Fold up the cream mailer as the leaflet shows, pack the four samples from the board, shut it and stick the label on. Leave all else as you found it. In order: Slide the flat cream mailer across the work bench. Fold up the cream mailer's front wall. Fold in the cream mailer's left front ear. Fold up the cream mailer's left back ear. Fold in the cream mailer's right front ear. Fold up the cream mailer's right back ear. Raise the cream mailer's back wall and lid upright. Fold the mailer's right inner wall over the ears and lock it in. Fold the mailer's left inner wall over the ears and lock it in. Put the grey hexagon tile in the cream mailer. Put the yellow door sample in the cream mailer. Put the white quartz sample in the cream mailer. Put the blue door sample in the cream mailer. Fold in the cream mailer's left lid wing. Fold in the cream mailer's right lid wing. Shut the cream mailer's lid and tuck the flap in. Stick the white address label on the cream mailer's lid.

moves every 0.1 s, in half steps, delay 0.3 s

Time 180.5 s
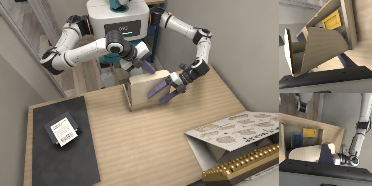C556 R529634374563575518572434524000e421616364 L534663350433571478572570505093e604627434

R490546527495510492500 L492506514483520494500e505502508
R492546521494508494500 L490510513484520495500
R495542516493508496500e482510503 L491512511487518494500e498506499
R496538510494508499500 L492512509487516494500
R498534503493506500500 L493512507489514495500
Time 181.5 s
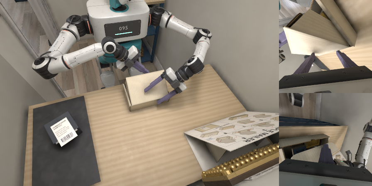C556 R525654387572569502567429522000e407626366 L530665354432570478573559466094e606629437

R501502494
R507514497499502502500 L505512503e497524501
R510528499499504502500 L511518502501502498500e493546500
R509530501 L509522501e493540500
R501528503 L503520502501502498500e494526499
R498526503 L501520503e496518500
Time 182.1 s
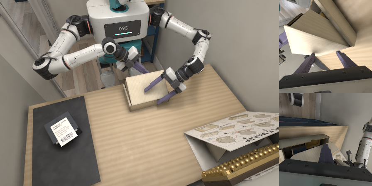C556 R526656388572569502567429522000e407627366 L531665355432570478573559464094e605632437

R497526505 L501522503e496518500
R497526505 L500522500e494520499
R498522503 L500520500e494518499
hold
R499504497
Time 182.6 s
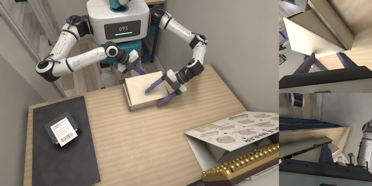C556 R526663390572569501568430521000e408631366 L532669355432570479572559464094e604640437

hold
hold
R488478509 L499510502
R475458517 L499514502e496514500
R476466501502498508500 L501518503e493522500
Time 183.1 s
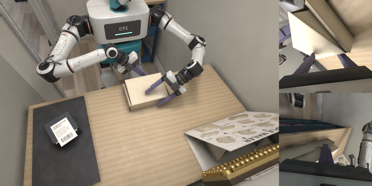C556 R526666391572569501568430521000e407633367 L532671355432570479572559464094e603642437

R484486476506492518500 L501522503e491524499
R489492465507490519500 L499522502e492518497
R489496465507490516500 L499520502e492516497
R489518460504494509500
R491540457
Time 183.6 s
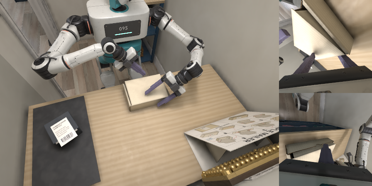C556 R521660390566575505573435522000e406627367 L532673355432570478572559463094e602646438

R495546471
R499538490499500502500
R499520497
hold
hold
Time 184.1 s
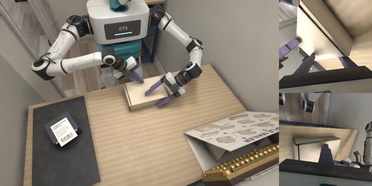C556 R518667381561578509575438523000e404629367 L532674355432570479572558463094e601648438

R501484498500502500500 L501488494502502501500e491502488
R496464495502506501540 L501468487504502500500e482500472
R468458499505516508540 L499436478511492493500e477470453
R438462501510530518540 L495410478520482487500
R431470502514546523540 L499398487525478483500
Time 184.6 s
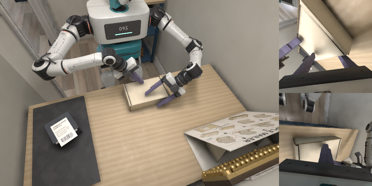C556 R518666381561579509576439522000e404629367 L532673354432571480572559463093e601648437

R441476501516558527532e498440503 L510408504525476483460
R444478498515564528500e511436502 L528436541523474482460
R446480492514566527500e512442503 L548464577522474480460
R448486482510568525500 L558480593522472480500
R451490472505568522500 L558486595523472482500e546466555
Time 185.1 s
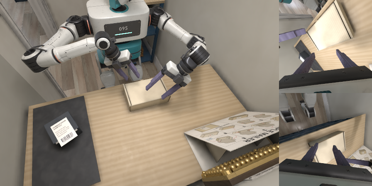C556 R503657381546589497587454482064e400617368 L533649353446583484584553489093e595632424

R458494462502570520500 L559488598522472480460e544446565
R462498455498570518500 L555488593519474481460e539448567
R464502452495570516500 L533494556512484489460e521474539
R466504448492570514500 L510500518506496499460e504490509
R469506448486570510500 L501502503503502499465e500500500
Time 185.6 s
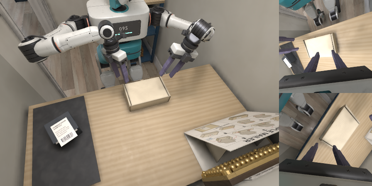C556 R490654374518596481563474427064e405604369 L549643378467594489591534522053e606620437

R470504450482568510500e530460509 L500500500e499502497
R468502449479568508500e529452514
R468504449477568507500e533452516
R468504449474566505500e536452518
R468502449467564503500e539460517
